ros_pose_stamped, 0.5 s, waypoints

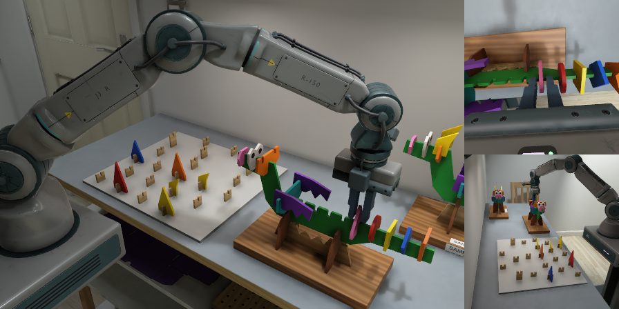R 409 -548 166, 0 1 -100, -7 -100 -1, 15. Base. Camera -261 -702 653, 73 49 -48, 55 -83 -2
pose: {position: {x: 0.4089, y: -0.5479, z: 0.1660}, orientation: {x: -0.999, y: 0.033, z: 0.002, w: 0.003}}
gripper: {position: 0.0150}
base: {forward: 0.0000, left: 0.0000, turn_left: 0.000}

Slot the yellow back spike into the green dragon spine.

pose: {position: {x: 0.4077, y: -0.5472, z: 0.1951}, orientation: {x: -0.999, y: 0.033, z: 0.002, w: 0.003}}
base: {forward: -0.0001, left: 0.0000, turn_left: 0.000}
